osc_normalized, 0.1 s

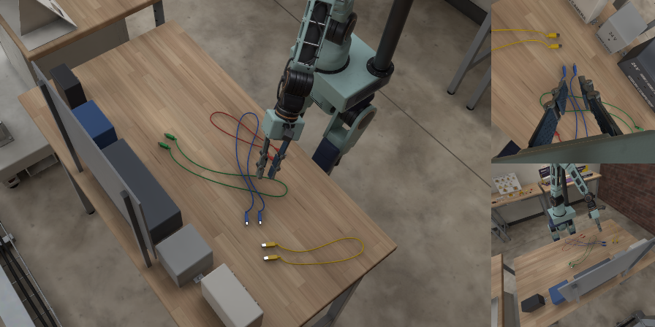R 463 224 176, 45 19 -87, 84 -42 34, 26. Base. Camera 1011 785 1451, -34 -41 -85, -79 61 3

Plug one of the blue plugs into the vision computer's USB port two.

[0.054, 0.035, -0.102, 0.114, 0.042, -0.057, 0.62, 0.000, 0.000, 0.000]
